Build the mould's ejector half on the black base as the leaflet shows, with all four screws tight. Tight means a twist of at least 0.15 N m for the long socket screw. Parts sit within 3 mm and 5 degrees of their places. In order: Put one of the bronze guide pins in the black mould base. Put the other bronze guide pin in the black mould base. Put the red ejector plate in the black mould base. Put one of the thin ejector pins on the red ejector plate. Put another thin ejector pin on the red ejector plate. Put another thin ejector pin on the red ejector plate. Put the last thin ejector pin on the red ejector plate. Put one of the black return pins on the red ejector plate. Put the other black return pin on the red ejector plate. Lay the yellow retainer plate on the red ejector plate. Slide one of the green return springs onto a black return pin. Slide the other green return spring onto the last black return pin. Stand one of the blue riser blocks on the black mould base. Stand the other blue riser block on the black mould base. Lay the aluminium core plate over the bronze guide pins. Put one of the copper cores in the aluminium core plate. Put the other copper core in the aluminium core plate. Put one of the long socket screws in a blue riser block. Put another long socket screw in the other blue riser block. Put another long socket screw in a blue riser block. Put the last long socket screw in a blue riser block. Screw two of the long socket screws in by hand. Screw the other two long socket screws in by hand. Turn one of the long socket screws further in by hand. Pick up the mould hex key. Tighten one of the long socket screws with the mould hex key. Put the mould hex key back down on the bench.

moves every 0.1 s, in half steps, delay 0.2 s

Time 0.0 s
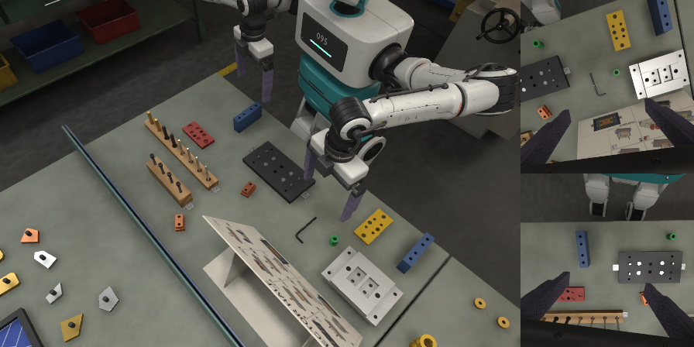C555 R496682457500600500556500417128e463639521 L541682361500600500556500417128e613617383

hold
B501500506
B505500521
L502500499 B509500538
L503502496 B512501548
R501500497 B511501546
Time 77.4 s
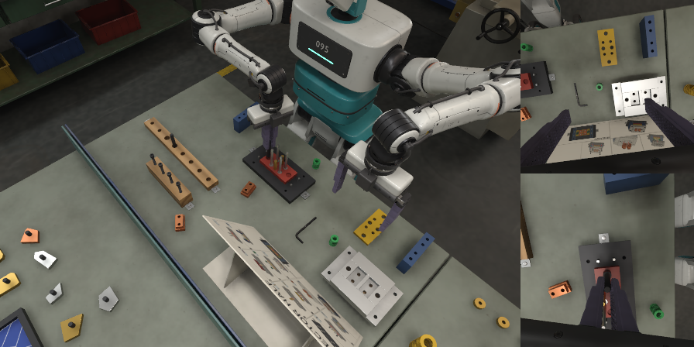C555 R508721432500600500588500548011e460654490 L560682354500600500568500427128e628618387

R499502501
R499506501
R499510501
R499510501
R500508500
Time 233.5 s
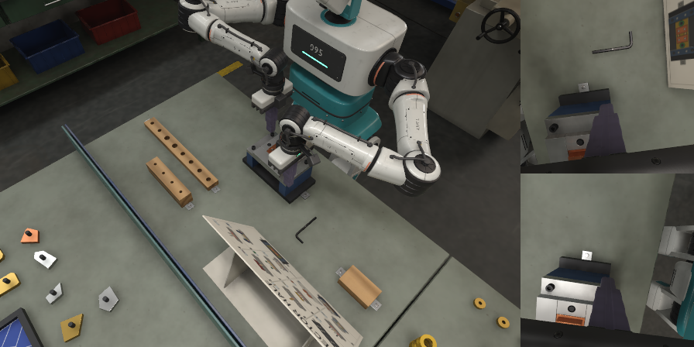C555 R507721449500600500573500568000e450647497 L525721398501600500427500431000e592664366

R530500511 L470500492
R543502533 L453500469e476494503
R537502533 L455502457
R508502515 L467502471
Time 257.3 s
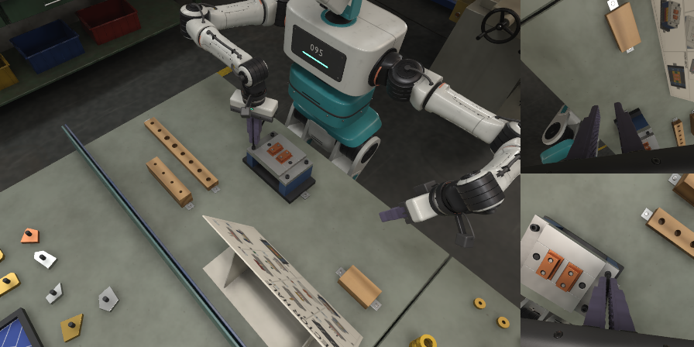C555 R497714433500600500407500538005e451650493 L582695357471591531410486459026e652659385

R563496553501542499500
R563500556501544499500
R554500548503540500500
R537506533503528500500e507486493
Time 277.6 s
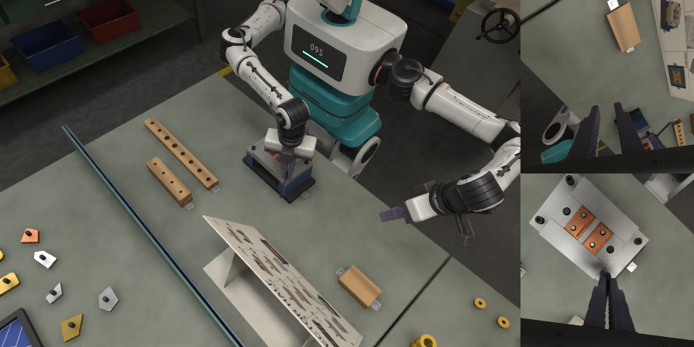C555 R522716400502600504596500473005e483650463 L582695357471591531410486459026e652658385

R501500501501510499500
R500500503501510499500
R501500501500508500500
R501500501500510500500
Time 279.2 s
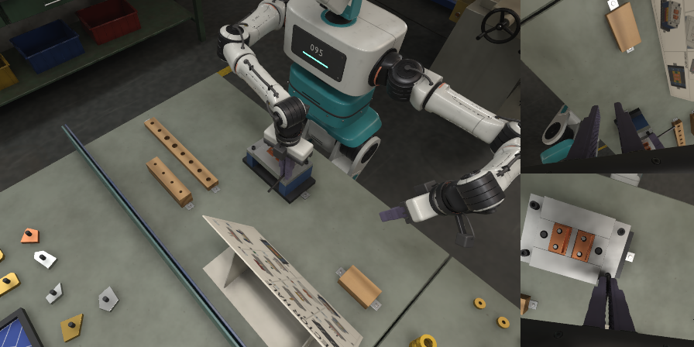C555 R521716401503600503574500433005e481649464 L582695357471591531410486459026e652659385

R500500503501526499500
R500500503501526499500
R500500503501528499500
R500500503501528499500
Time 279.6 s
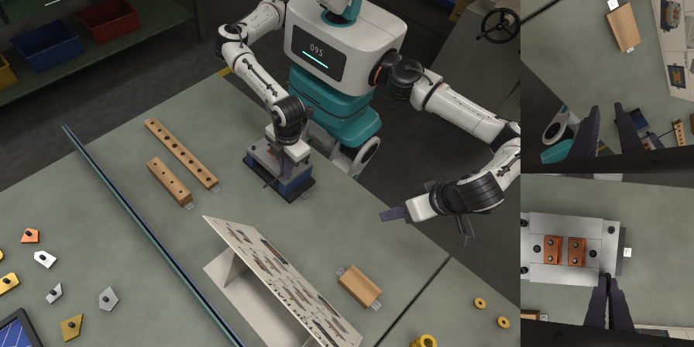C555 R520716401504600502559500419005e480649465 L582695357471591531410486459026e652659385

R500500503500526500500
R500500503500526500500
R500500503501528499500
R500500503501528499500
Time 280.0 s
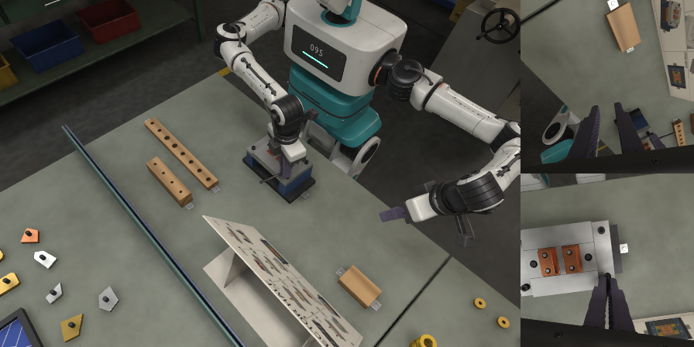C555 R520716401504600501541499409005e479648465 L582695357471591531410486459026e652659385

R500500503500526500500e496490504
R500500503500526500500
R500500503501528499500
R500500503501528499500
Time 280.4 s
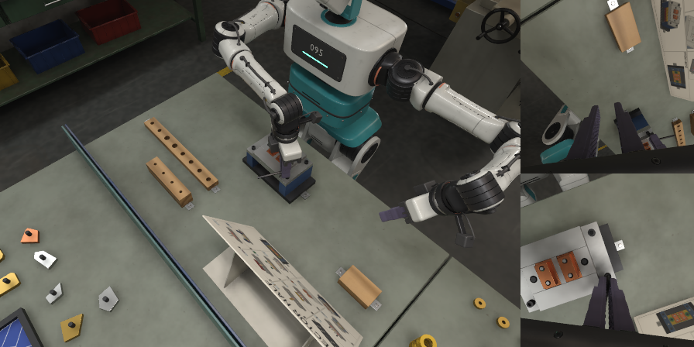C555 R520716402505600500521499402005e478647466 L582695357471591531410486459026e652658385

R500500503500528500500
R501500501500526500500
R501500501500526500500
R501500501501528499500
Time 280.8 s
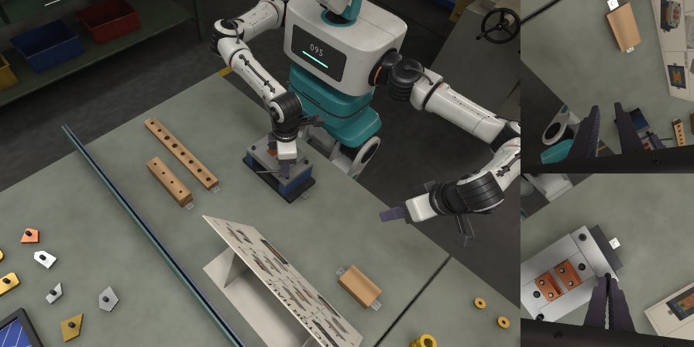C555 R520716402505600499500499400005e477647467 L582695357471591531410486459026e652658385

R501500501500528497500
R503500503499526499500
R503498503500526500500
R503498503501528499500e500488503
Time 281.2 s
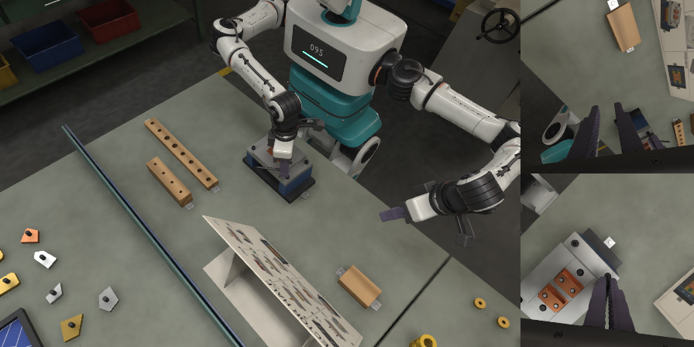C555 R520716403505600498479499402005e476646467 L582695357471591531410486459026e652658385

R503500503501528499500
R503498503500526500500
R503498503500526500500
R503498503500528497500
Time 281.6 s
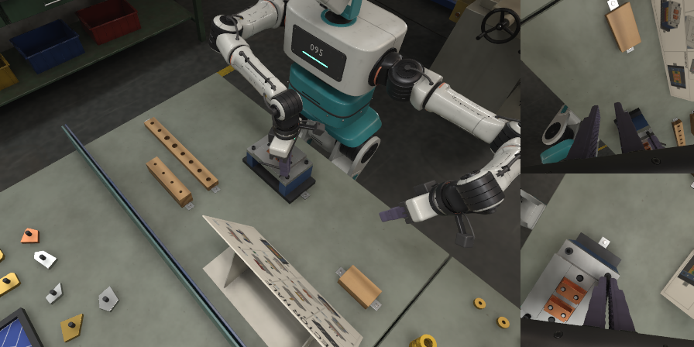C555 R520716403504600497459499409005e477644468 L582695357471591531410486459026e652658385

R503500503500526497500
R501498501500514500500
R501498501500504500500
hold
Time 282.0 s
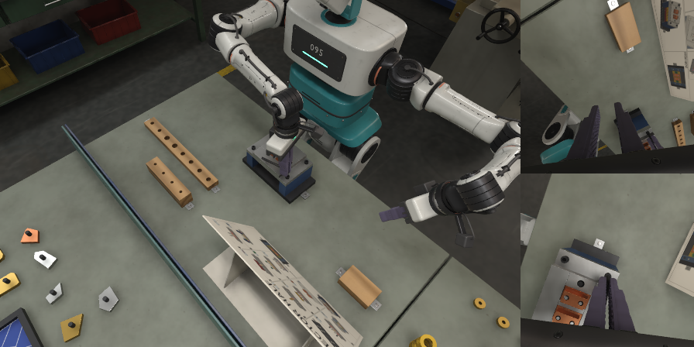C555 R520716404504600496444499417005e476643468 L582695357471591531410486459026e652658385

hold
R500498500501496499500
R501498499501492499500
hold
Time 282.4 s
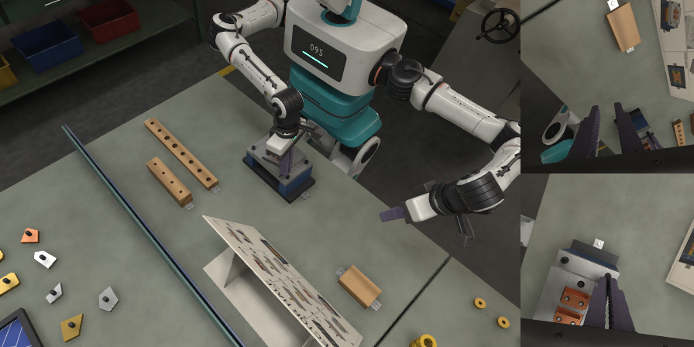C555 R520716403504600497445499417005e476644468 L582695357471591531410486459026e652658385

R501498501
R501492501
R501486501500498500500
R501478501500488500500
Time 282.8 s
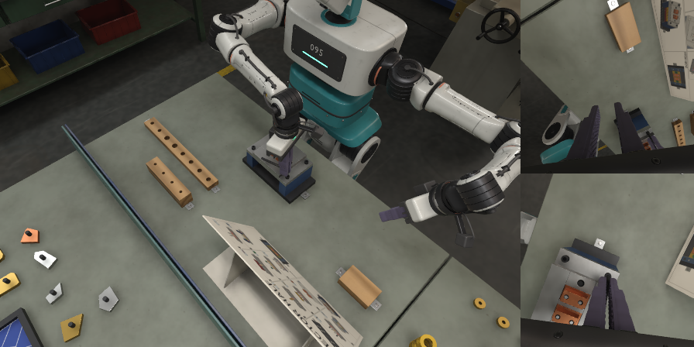C555 R520716403504600497447500415005e476644468 L582695357471591531410486459026e652658385

R500478500499476501500
R500486500499454501500
R501494501500434503500
R503500503500426503500e507502495
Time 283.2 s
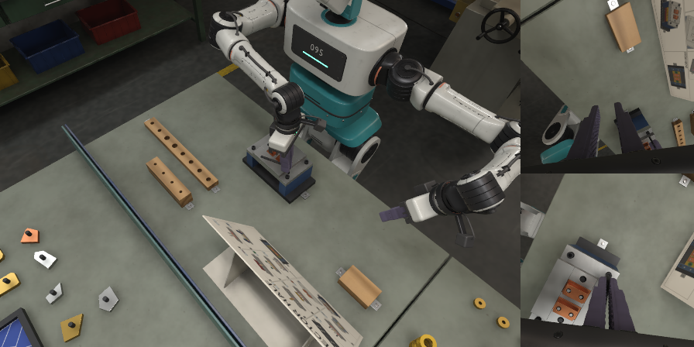C555 R521712404505600497465499406005e476643468 L582695357471591531410486459026e652658385

R501500501497426503500
R501500501497424503500
R501500501500424503500
R503500500500424503500
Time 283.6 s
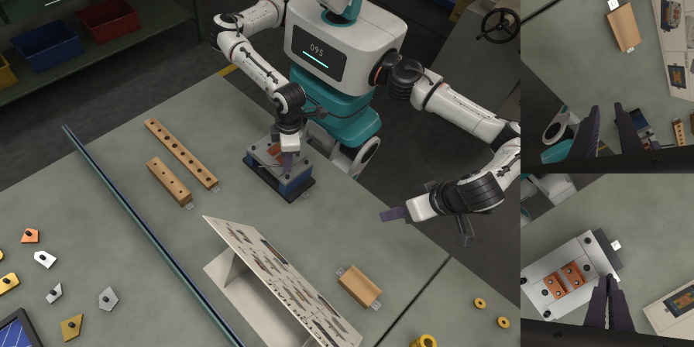C555 R521712404504600499521498402005e477644468 L582695357471591531410486459026e652658385

R504500501497424503500
R503500503497424503500e503502497
R501500501500424503500
R501500501500424503500
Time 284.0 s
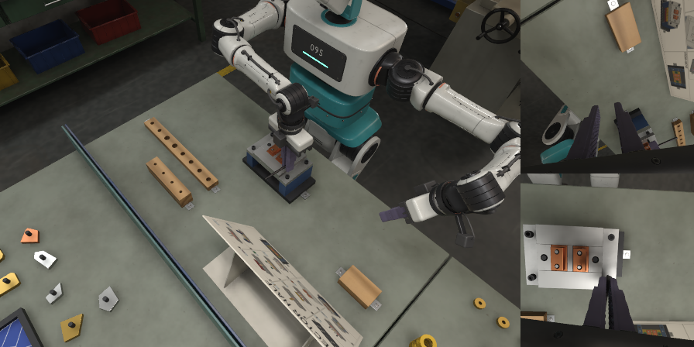C555 R522712404502600500571498429005e478646467 L582695357471591531410486459026e652658385

R503502500497424503500
R501500501497424503500e500502500
R503500503499424501500
R504500501499424501500
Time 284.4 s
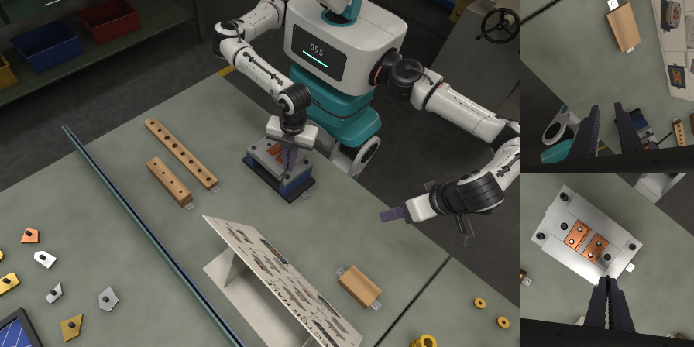C555 R522712404501600500598499480005e478647466 L582695357471591531410486459026e652658385

R503500500499424501500
R501498501499424501500e501500499
R503500503500424500500
R503500500500424500500
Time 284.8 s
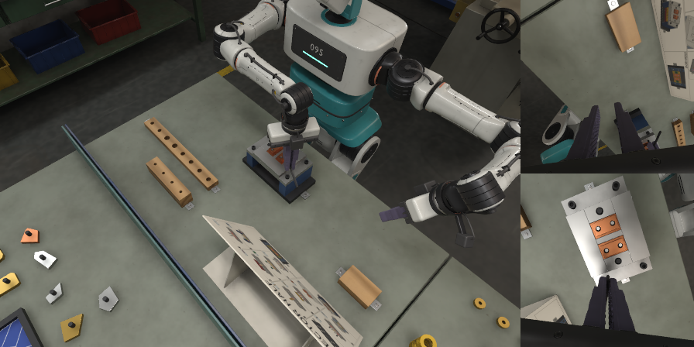C555 R523712405500600500593500536005e478649466 L582695357471591531410486459026e652658385

R503500500499424501500
R501500501499422501500e501500499
R503500503499422501500
R503500500500424500500
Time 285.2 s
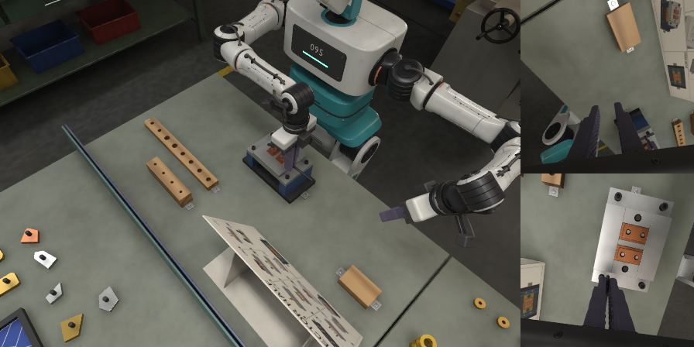C555 R524712405500600500557500582005e479650465 L582695357471591531410486459026e652658385

R503500500500424500500
R504500501500424500500
R504500501499424501500e500502500
R504500501499424501500
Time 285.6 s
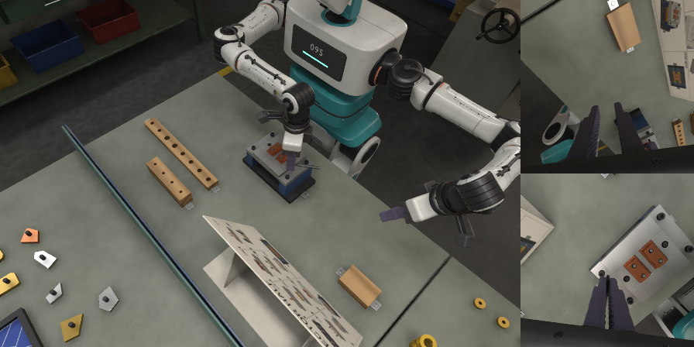C555 R524712405500600500503500600005e479651465 L582695357471591531410486459026e652658385

R501500501500426500500
R501500501500432500500 L500500500
R503500500500440500500e503498500
R503506500500458500500
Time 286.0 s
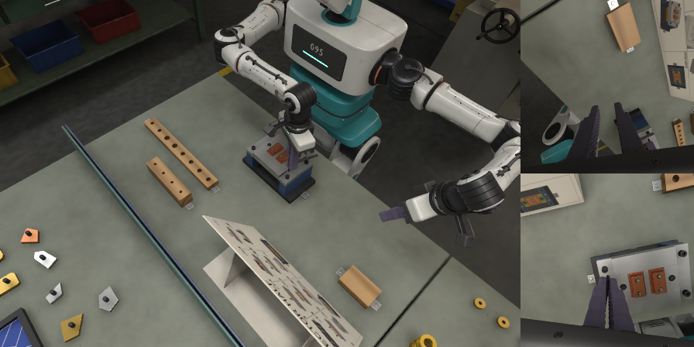C555 R525712405500600500450500587005e479652465 L582695357471591531410486459026e652658385

R500510500500474500500
hold
R500502500
R501500501500500500500
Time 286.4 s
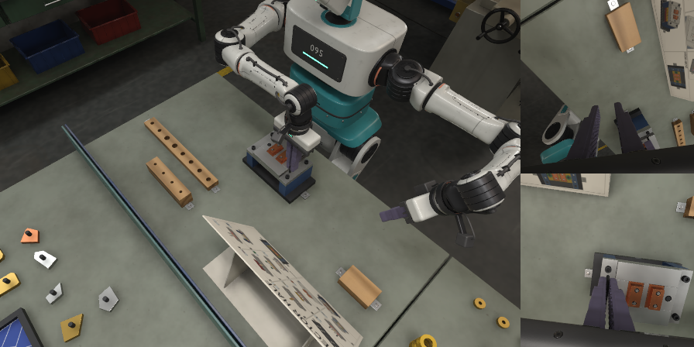C555 R525713405500600500432500574005e479653465 L582695357471591531410486459026e652659385

hold
R500500500
R500500497499508501500
R498502496497514503500
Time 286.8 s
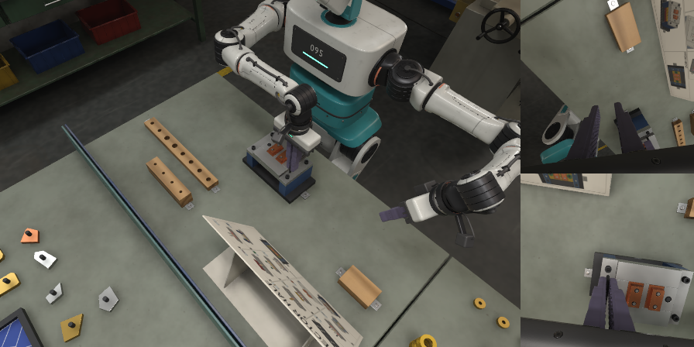C555 R525713405500600500432500573005e479653465 L582695357471591531410486459026e652659385

R498502496497518503500
R497502495497518503500
R497502495497518503500
R498502496497518503500
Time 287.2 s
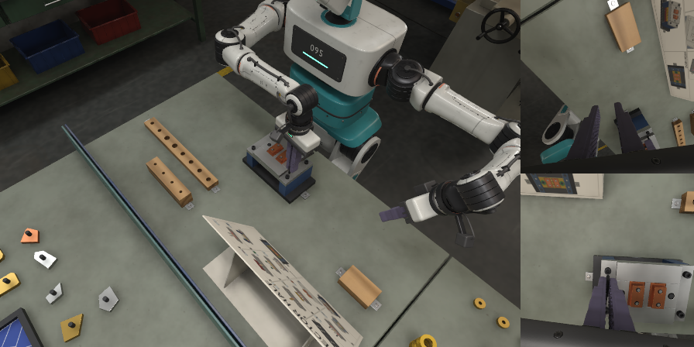C555 R525714405498600498442500581005e480652464 L582695357471591531410486459026e652659385

R498502496499518501500
R498502496500518503500
R498506496500514503500
R500508497499508501500
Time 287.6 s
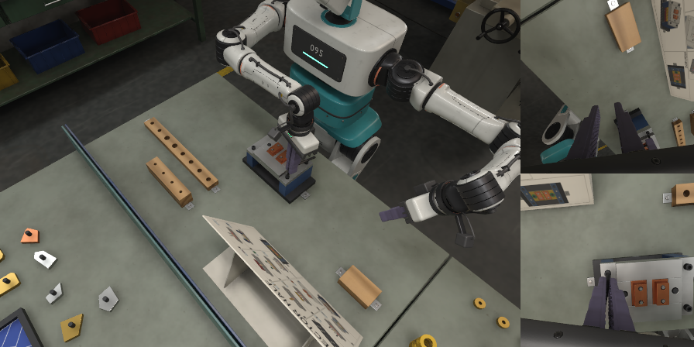C555 R524714404495600498453500588005e481652464 L582695357471591531410486459026e652659385

R500508500
R500506500
R500506500
R500508500
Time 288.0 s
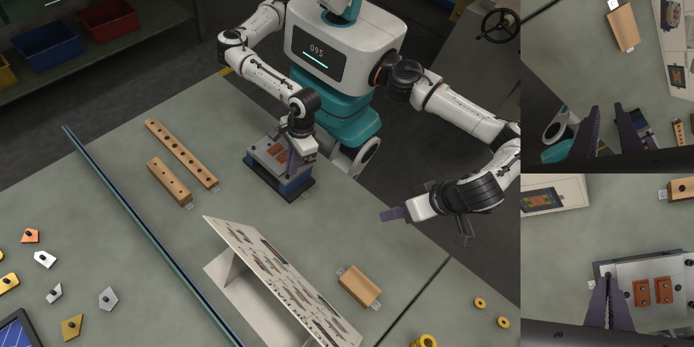C555 R524715403495600497457500590005e481653464 L582695357471591531410486459026e652659385

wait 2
R499506499
hold
R497504500
R499504501
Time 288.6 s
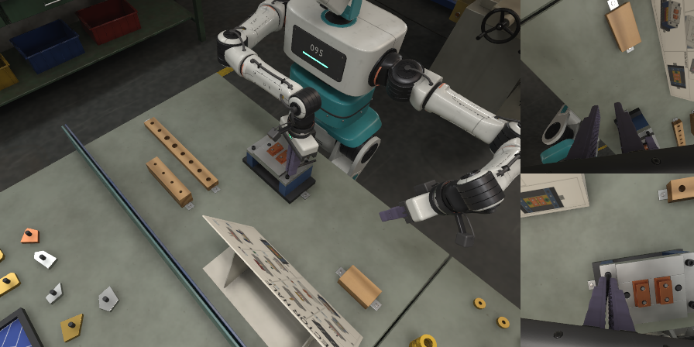C555 R524715403495600497457500590005e481653464 L582695357471591531410486459026e652659385

R500504503
R503506503500502500500
R503506500500508500500
R504504498503514500500
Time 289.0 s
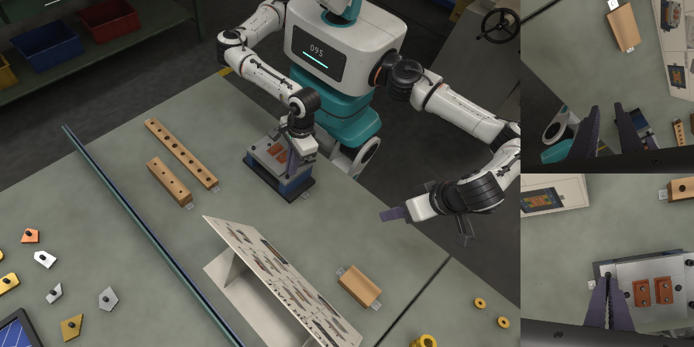C555 R524715403494600497457501590005e481653464 L582695357471591531410486459026e652659385

R502504494501518499500
R500504494501518499500e504496498
R496504499500502500500
R492504503500484500500
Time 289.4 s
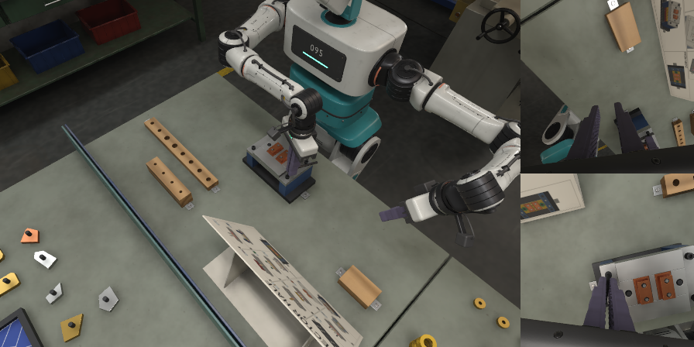C555 R525715403494600498467500594005e482652463 L582695357471591531410486459026e652659385

R495504506500472500500
R498504509500468500500
R500502506500472500500
R503502503501480501500
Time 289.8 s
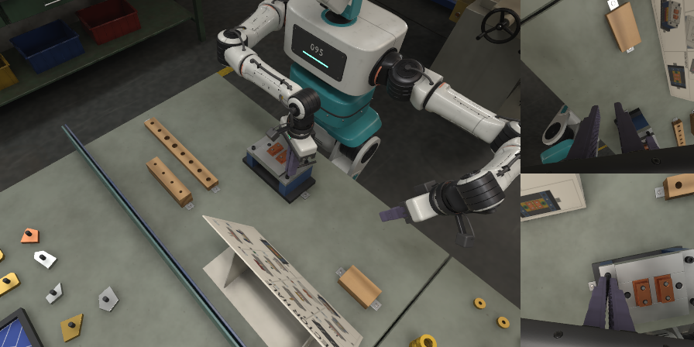C555 R524716403495600497455501589005e480653464 L582695357471591531410486459026e652658385

R503502500503504500500
R501502499501526499500
R501502499501522499500
hold
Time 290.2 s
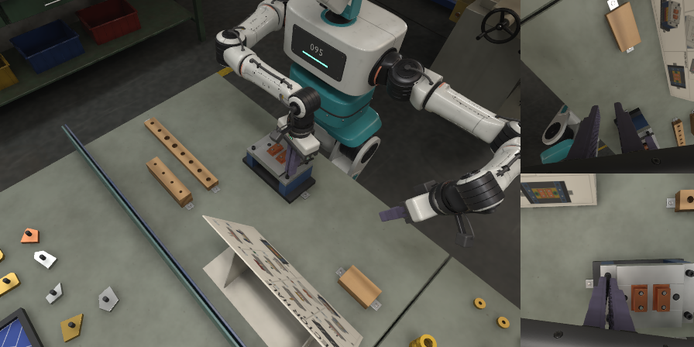C555 R524716403494600497451500587005e480653464 L582695357471591531410486459026e652658385

hold
R503500500500512500500
R501500499500526500500
R501500499500530500500e506490500
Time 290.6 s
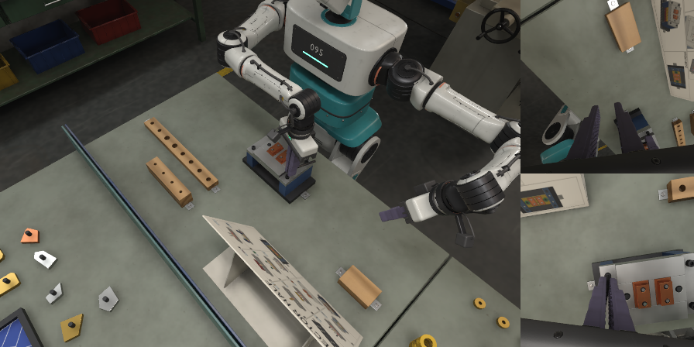C555 R524716403494600497458500591005e481653463 L582695357471591531410486459026e652658385

R501500499499530499500
R501500499500528500500
R501500499501526499500
R501500499501516499500
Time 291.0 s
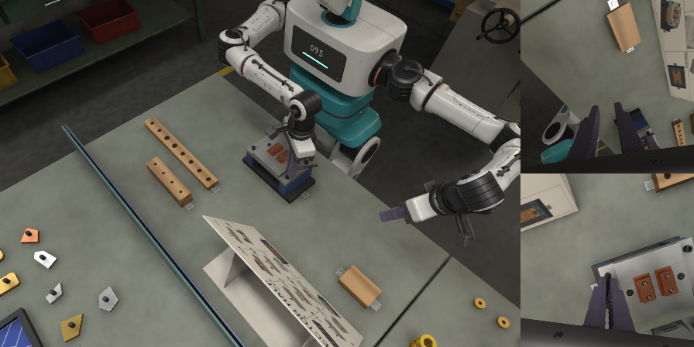C555 R524716403494600498479501598005e482652463 L582695357471591531410486459026e652659385

hold
hold
Re499492501
Re502470504
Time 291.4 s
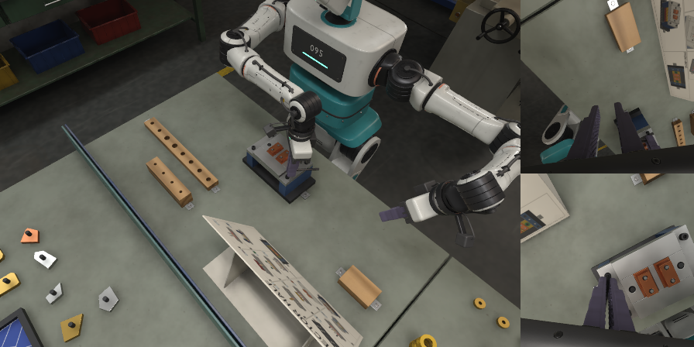C555 R524716403494600499488500599005e483652463 L582695357471591531410486459026e652659385

Re506454505
R503500500e510452506
Re513460504
hold
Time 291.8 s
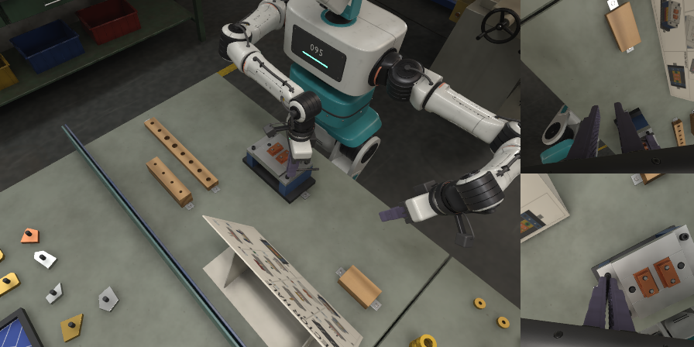C555 R524716403494600499488500599005e484644464 L582695357471591531410486459026e652658385

hold
hold
R503498500499512499500
R501498499500524497500
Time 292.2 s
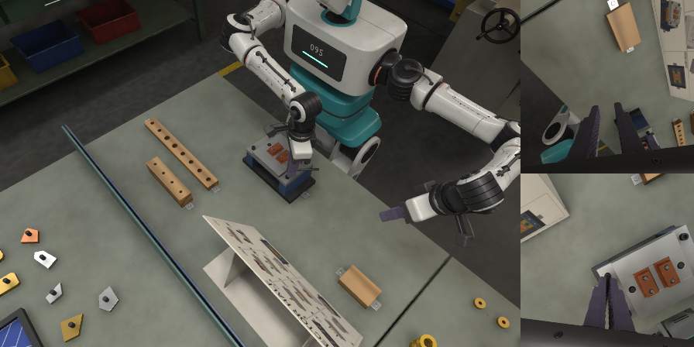C555 R524716403494600499488500599005e485641464 L582695357471591531410486459026e652658385

R501498499500528497500
R501498499500528497500
R501498499500526497500
R501498499500528497500
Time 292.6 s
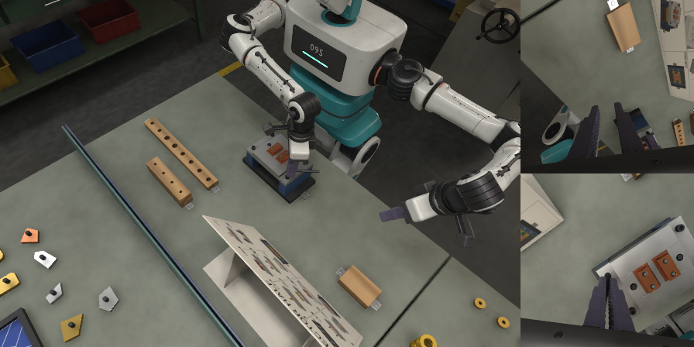C555 R524716402495600500505500600005e485641464 L582695357471591531410486459026e652658385

R501498499500528497500
R501498499500528497500
R501500499500528497500e501492501
R501500499499528499500
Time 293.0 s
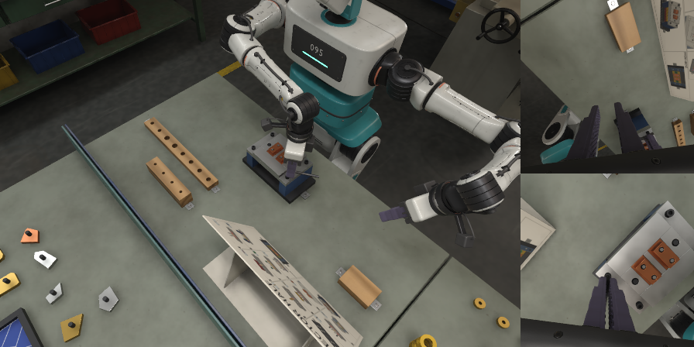C555 R524716402497600501525500597005e485642464 L582695357471591531410486459026e652658385

R501500499500526500500
R501500499500526500500
R501500499501528499500
R501500499501526499500
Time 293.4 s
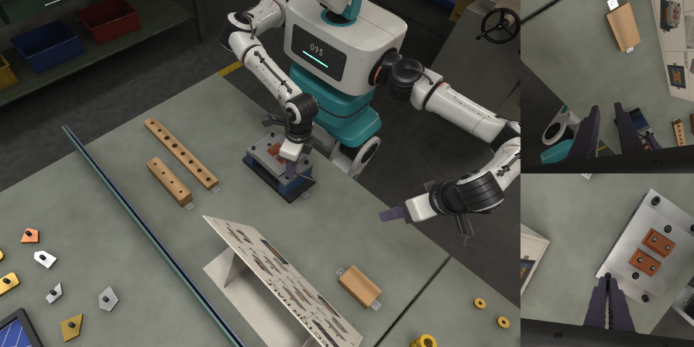C555 R524716401497600501545501589005e486640464 L582695357471591531410486459026e652658385

R501500499500520500500e497510500
R501500501499514499500
R501500501500510497500
R501500501501508499500e497512497
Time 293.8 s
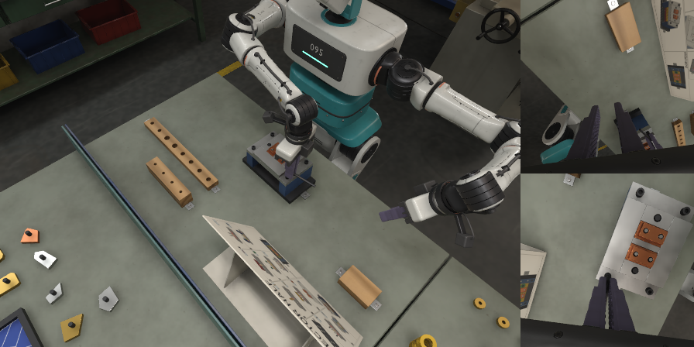C555 R524716401497600501559501580005e486642463 L582695357471591531410486459026e652658385

R503500500500508500500e500508497
R501500501500510500500
R500500500501518499500
R500500500501524499500
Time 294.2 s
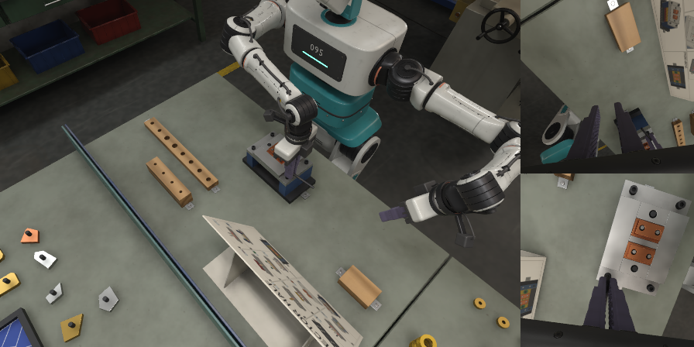C555 R524716401497600501565501576005e485642463 L582695357471591531410486459026e652658385

R500500500501526499500
R500500500500528500500
R500500500500528500500
R500500500500528500500
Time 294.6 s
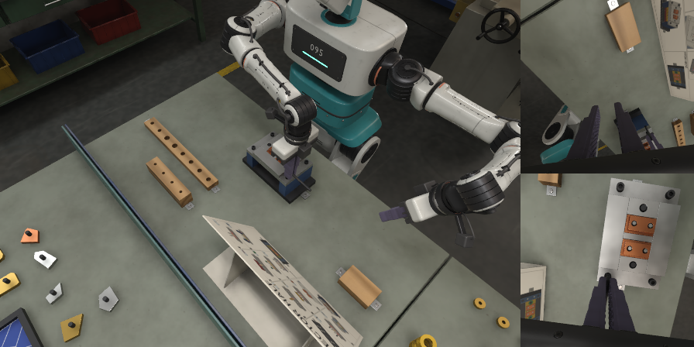C555 R523716401498600502577500563005e486643463 L582695357471591531410486459026e652658385

R500500500500528497500
R500500500500528497500
R500500500501526499500e501494501
R500500500500526500500
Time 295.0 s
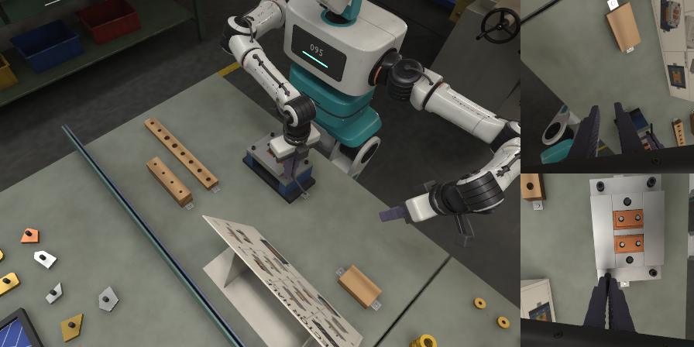C555 R523716400499600502589500546005e485643463 L582695357471591531410486459026e652658385

R500500500500520500500
R501500501500512500500
R501500501501510499500
R501500501501510499500
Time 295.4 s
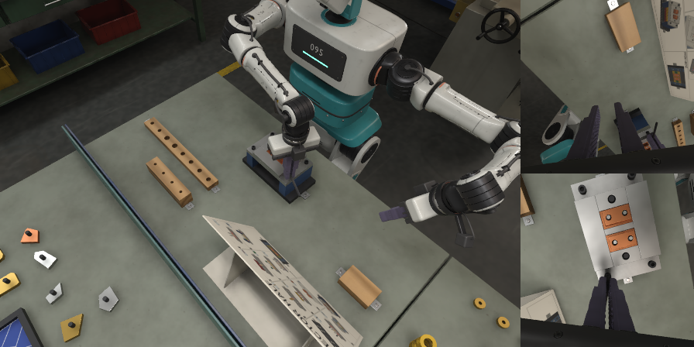C555 R523716400499600502595500530005e486641463 L582695357471591531410486459026e652658385

R501500501501510499500
R501500501500510500500
R501500501500516500500
R500500500501524499500
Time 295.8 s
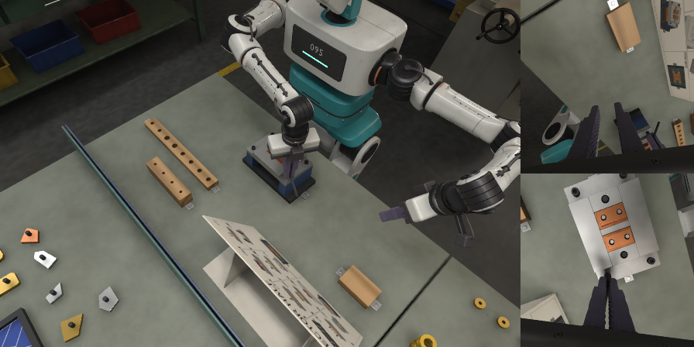C555 R523716400499600503597500523005e486641463 L582695357471591531410486459026e652658385

R500500500500528497500
R500500500499528499500
R500500500500526500500e501494501
R500500500501526499500
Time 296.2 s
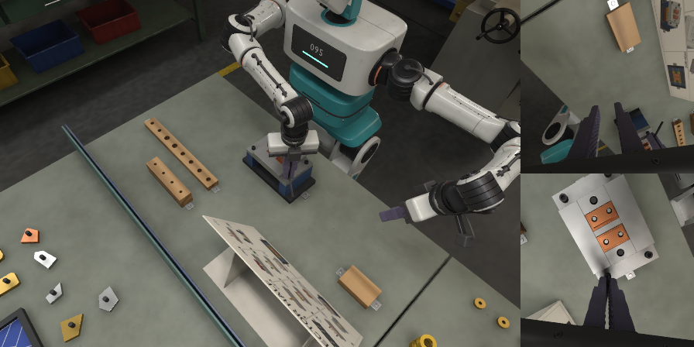C555 R522716400500600502600500505005e485641464 L582695357471591531410486459026e652658385

R501500501501528499500
R501500501499528499500
R501500501499528499500
R501500501501528499500e500494503
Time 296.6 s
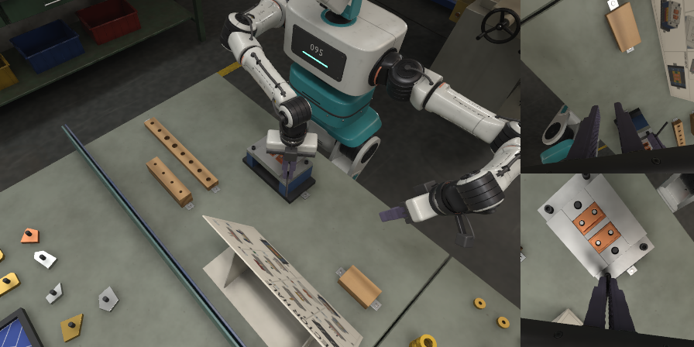C555 R522716400500600503599500485005e485640464 L582695357471591531410486459026e652658385

R501500501501528499500
R501500501501528499500
R501500501500526497500
R501500501500526497500
